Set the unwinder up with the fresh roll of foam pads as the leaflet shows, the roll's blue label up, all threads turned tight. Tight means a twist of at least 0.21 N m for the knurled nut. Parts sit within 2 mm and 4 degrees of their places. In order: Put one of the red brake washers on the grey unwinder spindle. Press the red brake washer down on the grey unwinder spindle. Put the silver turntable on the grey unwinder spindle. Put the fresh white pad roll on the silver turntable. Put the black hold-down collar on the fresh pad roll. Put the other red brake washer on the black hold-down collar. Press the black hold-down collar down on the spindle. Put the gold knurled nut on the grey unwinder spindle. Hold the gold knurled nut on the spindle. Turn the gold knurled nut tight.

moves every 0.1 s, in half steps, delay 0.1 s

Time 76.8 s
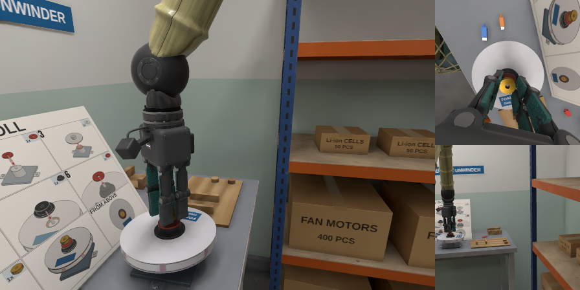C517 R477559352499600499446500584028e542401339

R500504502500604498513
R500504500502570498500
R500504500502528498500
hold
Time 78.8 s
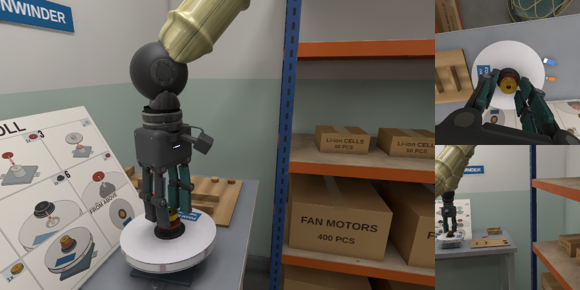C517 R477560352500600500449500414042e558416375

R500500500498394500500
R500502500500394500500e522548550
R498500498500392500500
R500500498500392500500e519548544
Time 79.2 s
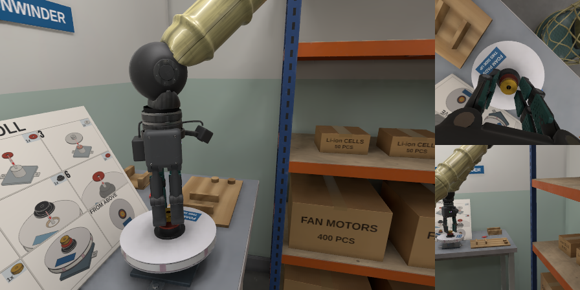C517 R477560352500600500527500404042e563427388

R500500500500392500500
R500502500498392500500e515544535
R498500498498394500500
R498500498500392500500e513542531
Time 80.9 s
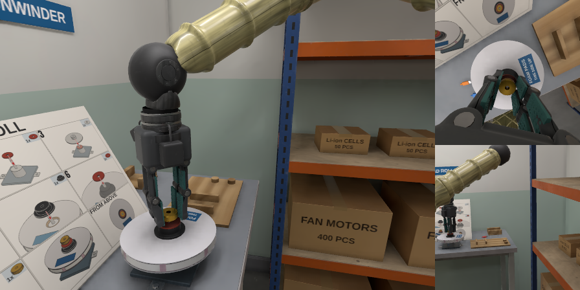C517 R476560352500600500586500550029e570447403

R502500500500588500500
R502500500502604500500e491468480
R500500500502608498500
R500500500500608498500e488462474
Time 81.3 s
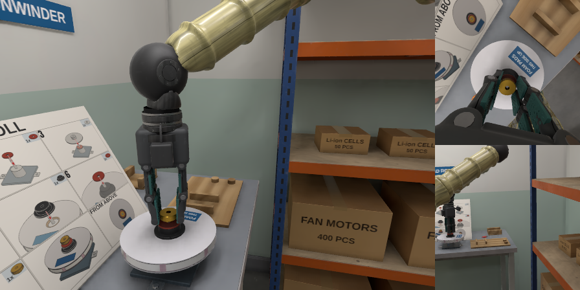C517 R476560352500600500600500501029e569443401

R500500500502608500500e488462472
R498500500502608500500
R498500500502608500500e482456463
R498498502502608500500
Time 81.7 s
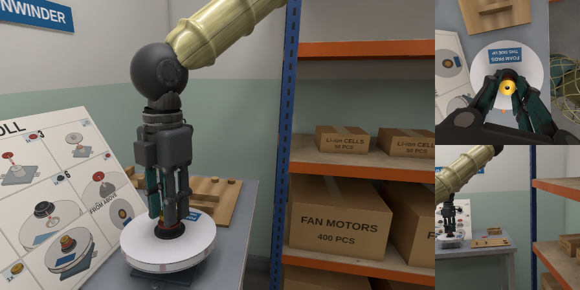C517 R477560352500600500570500428029e566435395

R498498502502608500500e479452456
R498498502502608498500
R498498502502608498500e476452447
R498500502502608500500
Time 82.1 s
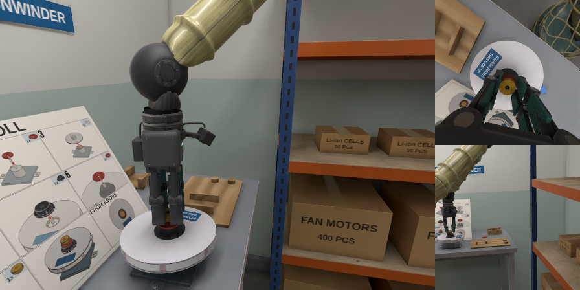C517 R477560352500600499496499400029e562425386

R499500504502610500500
R499500504502608500500e469448430
R499500504502608498500
R499500504502608498500e464456421
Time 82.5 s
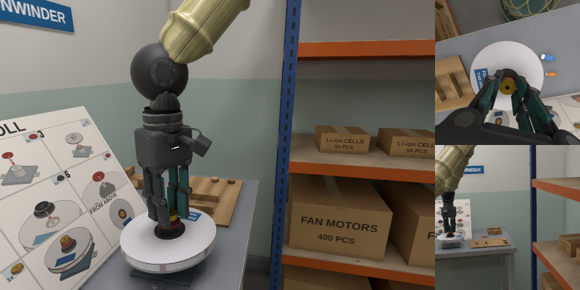C517 R477560351500600499425499434029e557415373

R499500504502608498500
R499500504502608498500e463464417
R501500504502610498500
R501500504503608496500e461472415
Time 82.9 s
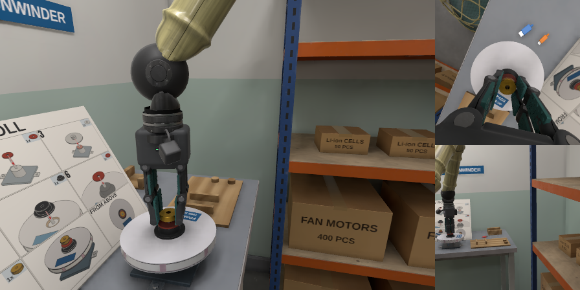C517 R477560352499600499400499509029e550407357

R501500504503606496500
R502500502503608496500e461482415
R502500502503610496500
R502500502502610498500e465490419
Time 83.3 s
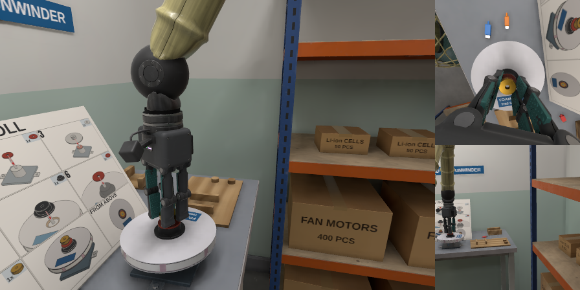C517 R477560352499600499438500578028e542402341

R502500502502602498513
R502500502500568498500
hold
R498500498
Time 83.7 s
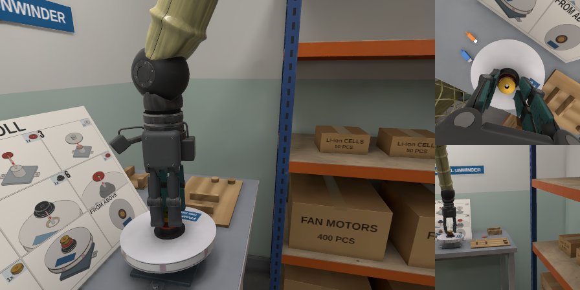C517 R477560352500600500503500600042e536400327

R498500498502494500500
R500500498502458500500
R500500500500418500500e525502557
R502500502500398500500
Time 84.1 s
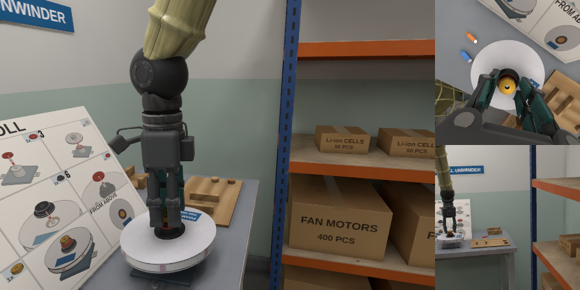C517 R477560352500600500492500600042e537400328

R502500502500392500500e534510577
R500500498500392500500
R498498500500394500500e533518581
R500500502500394500500
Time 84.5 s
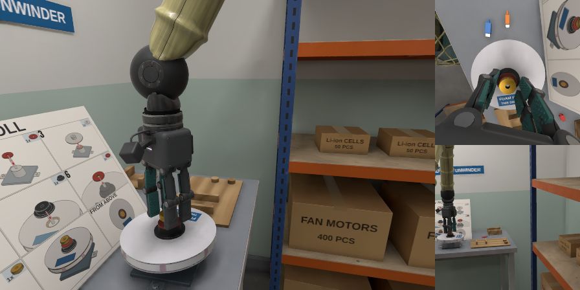C517 R477560352500600500417500555042e545403348

R500500502498394500500
R500500500498394500500e537534581
R500500500500394500500e537538581
R500500500500394500500
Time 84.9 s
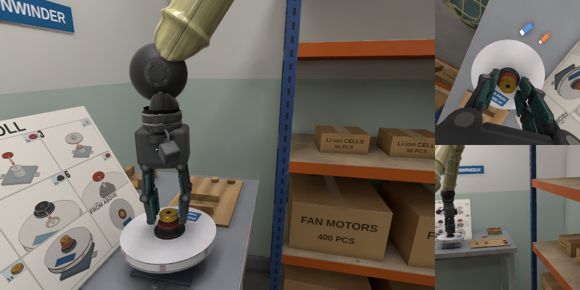C517 R477560352500600500401500488042e551408361

R500500500500392500500e532544574
R500500498500392500500
R500500500500394500500e530548566
R500500500498394500500
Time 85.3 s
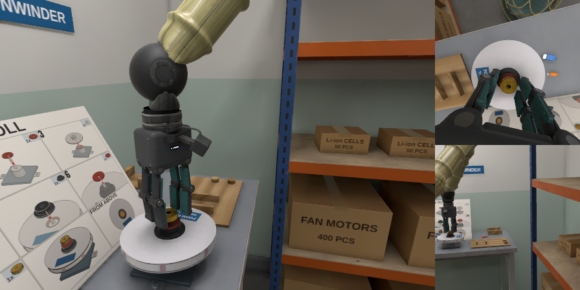C517 R477560352500600500440500420042e558417377

R500500500498394500500e525550557
R500500498500392500500
R500500498500392500500e519546544
R498500498500394500500
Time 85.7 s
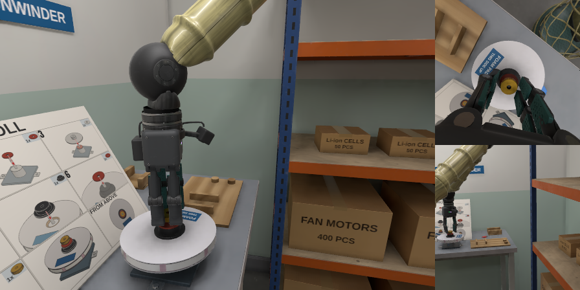C517 R477560352500600500517500402042e563428389

R500502500498392500500e518546539
R500502500498392500500
R500500500500394500500e515542531
R498500498500394502500
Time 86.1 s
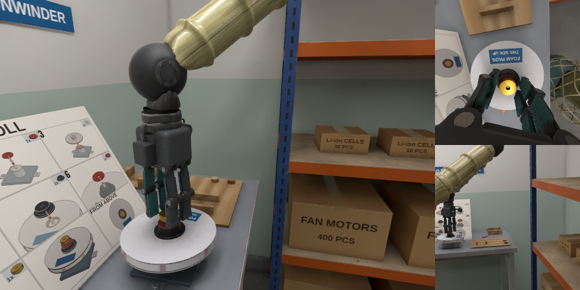C517 R476560352500600500583500445042e567437397

R498500498500392500500e510538526
R498500500500394500500
R498502500498400500500e509532520
R500500500498432500500
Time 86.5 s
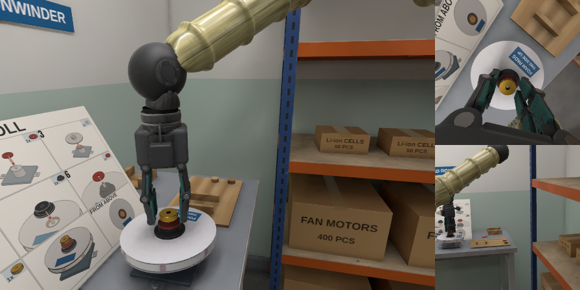C517 R476560352500600500595500531042e570447403

R502500500500474500500
R500498498
R498500498500500500477
hold
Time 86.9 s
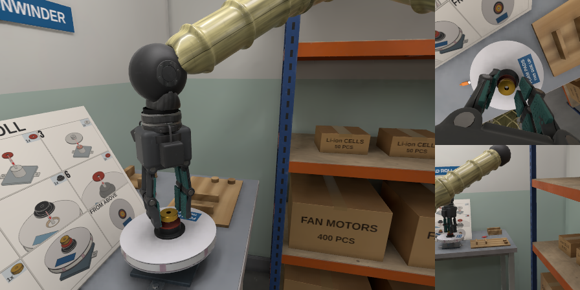C517 R476560352500600500587500550042e570448404

R500500500
hold
hold
R502500500
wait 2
R502500500500544500500e497490493
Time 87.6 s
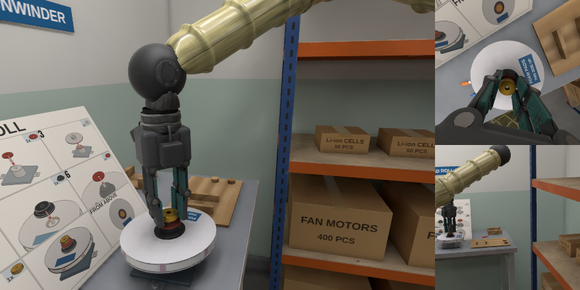C517 R476560352500600500586500550030e570448404

R502500500502588500500e494476487
R500500500502604500500
R500500500500606500500e490464476
R500500500500608500500e490464476
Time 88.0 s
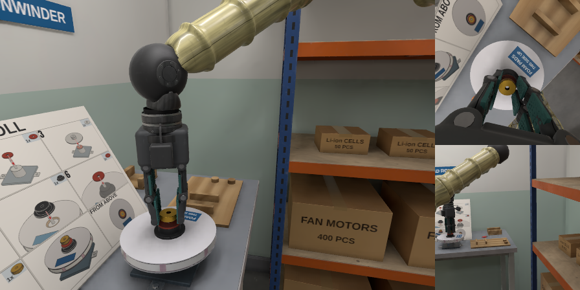C517 R476560352500600500600500501030e569444401

R498500500502608500500e488462474
R496500499502608498500
R496500499502608498500e482458465
R496500499502608500500
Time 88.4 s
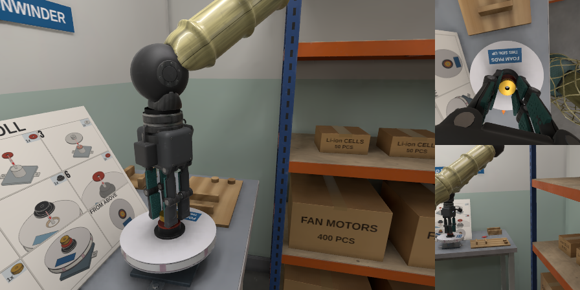C517 R477560352500600500570500428030e566435395

R498500502500608500500e482454461
R498500502502608500500e481454456
R498500502502608500500
R499500504502608500500e477450443
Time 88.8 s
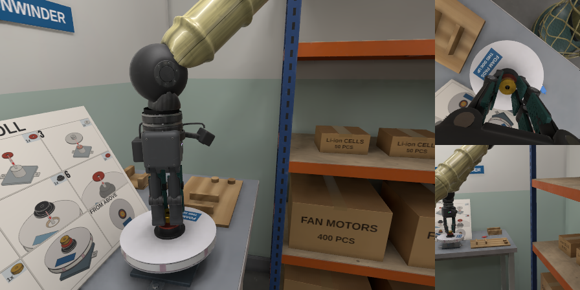C517 R477560352500600499496499400029e563426387

R499500504502608498500
R499500504502608498500e469450432
R499500504502610498500
R499500504502608498500e464452421
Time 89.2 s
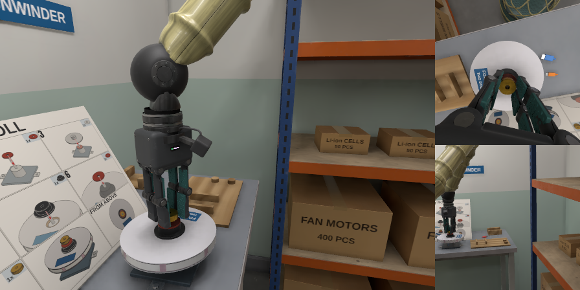C517 R477560352500600499425499434029e557416375

R499500504502606498500e462458421
R499500504503608496500e461462417
R499500504503608496500e459466414
R502500502505608497500e461470415
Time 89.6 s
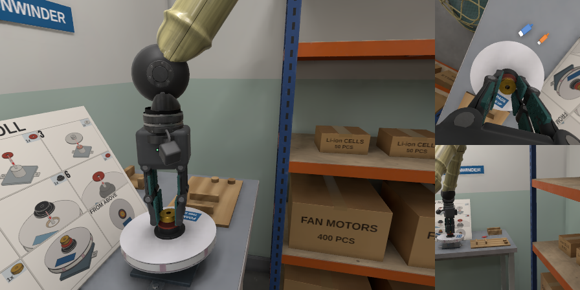C517 R477560352499600498400499510029e550407359

R502500502503608496500
R502500502502608498500
R502500502502608498500
R502500502503608496500e463490419
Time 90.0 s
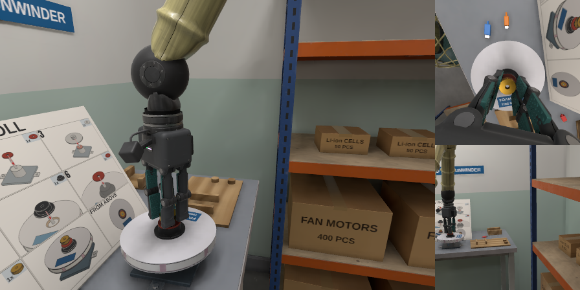C517 R477560352499600499447500585028e541401338

R502500502501604496513
R502500502500568498500
R500500500
hold
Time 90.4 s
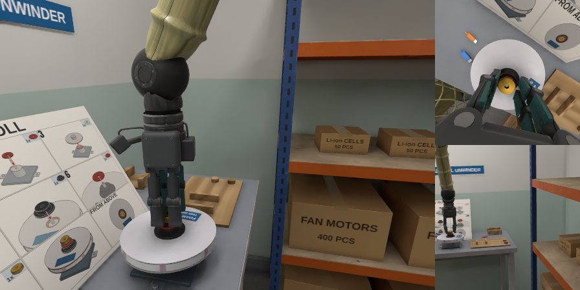C517 R477560352500600499503501600042e537401329

R498500500502494500500
R500500500502460500500
R500500498500418500500e523504555
R500500500500396500500
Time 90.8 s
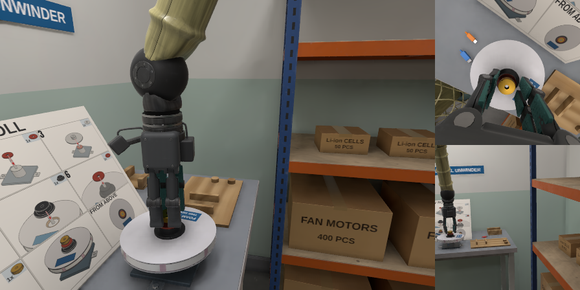C517 R477560352500600500492500600042e537401330

R500500502500392500500e534512577
R500500500500392500500
R500498500500394500500e535520581
R500500500500394500500
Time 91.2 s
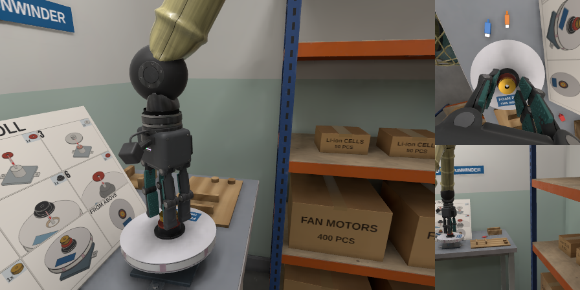C517 R477560352500600500417500556042e546404350

R502500502500394500500
R500500500498394500500e535536583
R500500500498394500500e537542585
R500502502500394500500e534544579
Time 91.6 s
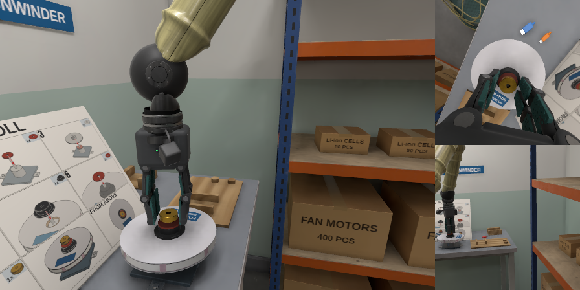C517 R477560352500600500401500488042e552409363

R500500500500392500500
R498498498500392500500e530546566
R498500498500392500500
R500502500498394500500e525550557
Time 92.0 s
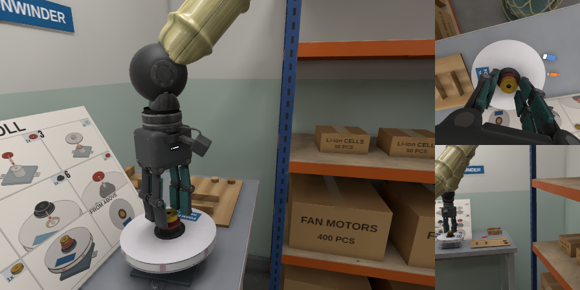C517 R476560352500600500441500420042e559419378

R500500500498392500500e525552557
R500500500500392500500
R498500498500392500500e517546541
R499500496500394500500
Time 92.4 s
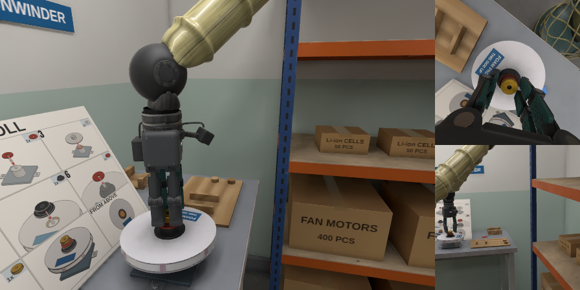C517 R477560352500600500517500402042e564429390

R500500500498394500500e518544537
R500500500498394500500
R498502500500392500500e513542531
R498500498500392502500
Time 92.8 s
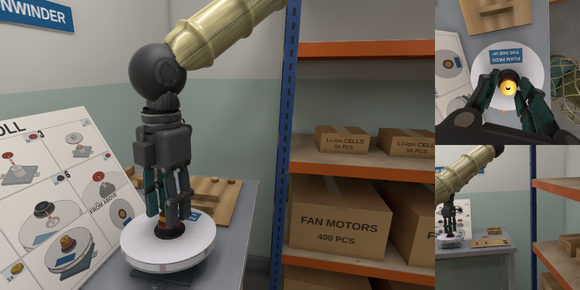C517 R476560352500600500583500444042e567438397

R500500498498394500500e510538524
R500500500500394500500
R500502500500398500500e507532519
R500500500500432500500
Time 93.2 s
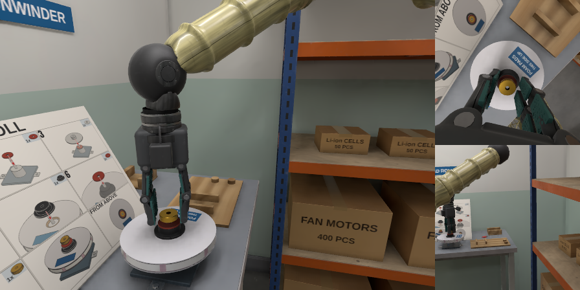C517 R476560352500600500595500531042e570448403

R500500500500474500500
hold
R498500498500500500477
R500500500
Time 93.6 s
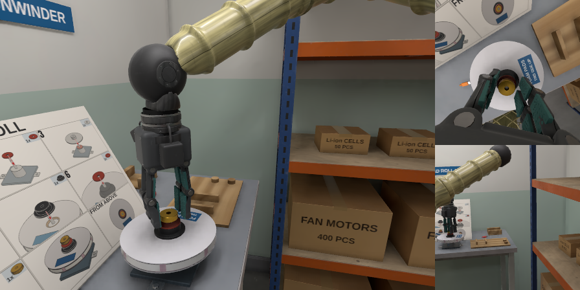C517 R476560352500600501587500550041e570449404

R500500500
hold
R502500500
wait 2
R502500500500544500500e499490494
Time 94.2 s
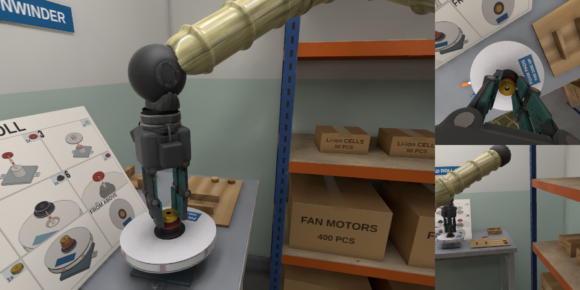C517 R476560352500600500587500550030e570449404

R502500500500586500500
R500500498500604500500e493470483
R500500498500608500500
R500500498500608500500e488464476
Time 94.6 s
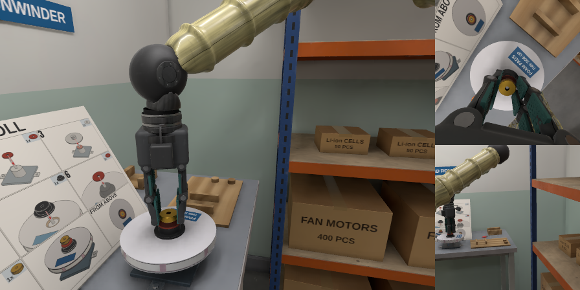C517 R476560352500600500600500501030e569445402

R496500497502606498500e484464473
R496500497502608498500
R494500497500608500500e483460467
R494500499500608500500e485462469
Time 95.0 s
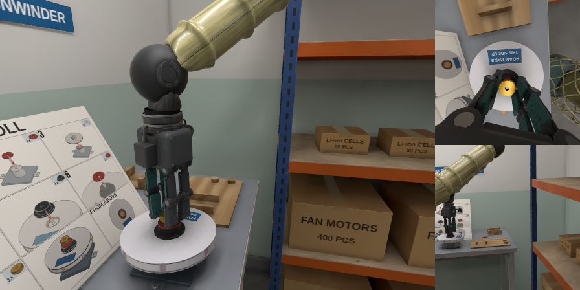C517 R477560352501600500562500421030e566434394

R494500499502608500500e482458463
R494500501502606500500
R494500501502608502500e478452452
R493500503504608503500
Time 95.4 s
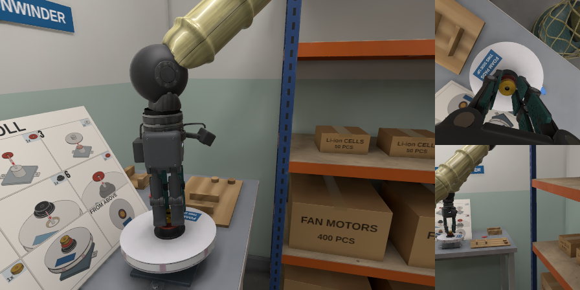C517 R477560352501600499496499400030e563428388

R493500503504608501500e472450439
R495500505504608501500
R495500505502608500500e469450430
R497500508502608498500
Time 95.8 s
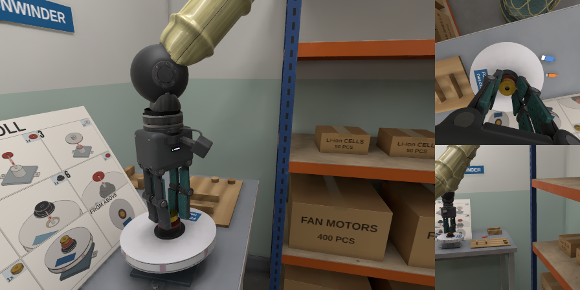C517 R477560351500600499425499434030e558417376

R497500508504608499500e463454419
R499500508504610499500e463458415
R499500508504608499500e462462413
R501500508505608497500e460466412
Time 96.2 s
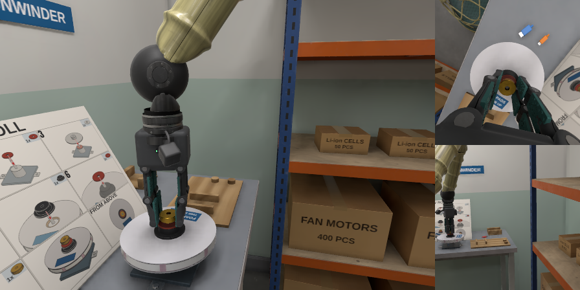C517 R477560351499600498400500509030e551409362

R501500506503608496500e460472412
R503500507502608498500
R503500507503608496500e462482413
R503500505503608496500
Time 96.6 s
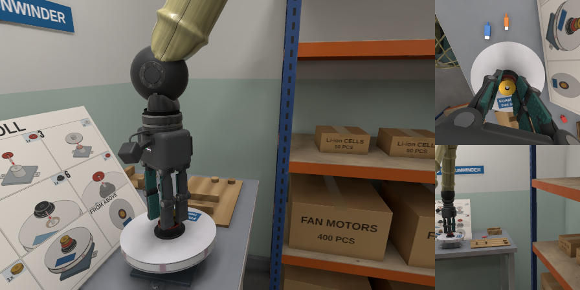C517 R476560351499600499438500579030e544403345

R505500505503604496512e464490421
R506500503503568496500
hold
R498500498
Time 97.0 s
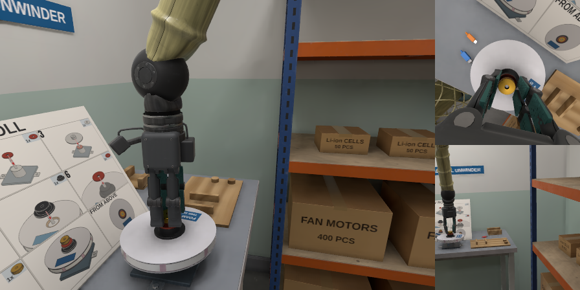C517 R477560352500600499503501600042e538401331

R498498500502494500500
R498498500500460500500
R500500500500418500500e525506557
R500502500500396500500
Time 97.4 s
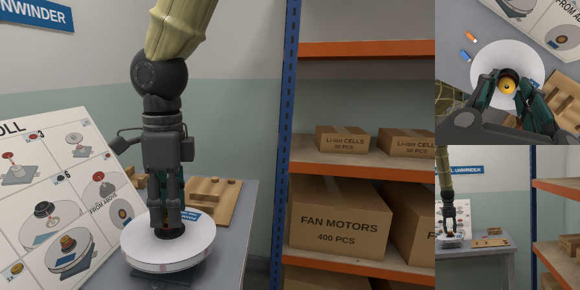C517 R477560352500600500492500600042e538401332

R500502500500392500500e532514576
R500498500500392500500
R500498500500394500500
R500500500498394500500e535528581
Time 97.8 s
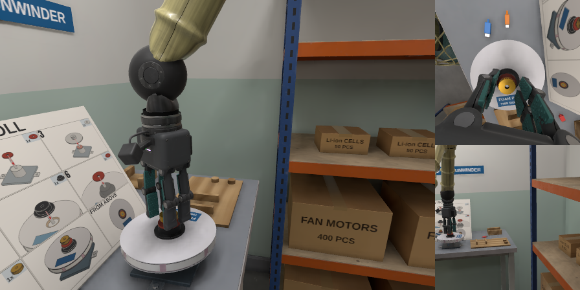C517 R477560352500600500423500563042e545404348

R500500500498394500500
R502502502500394500500e537536583
R502500500500392500500
R500500500500394500500
